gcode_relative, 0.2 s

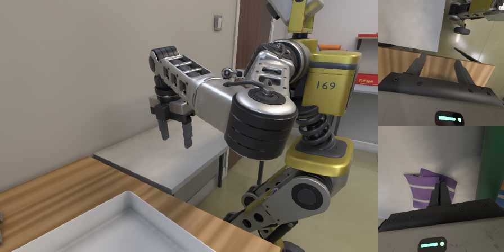R 465 -318 30, -1 17 -98, 9 -98 -18, 3. L 223 369 159, 0 -17 -98, -100 1 -1, 70. Base. Camera -150 805 413, 57 -75 -35, -79 -61 1

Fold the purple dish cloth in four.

T1 G91 G1 X0.1 Y0.0 Z1.7 A-0.2 B0.5 C-0.5 S17.7
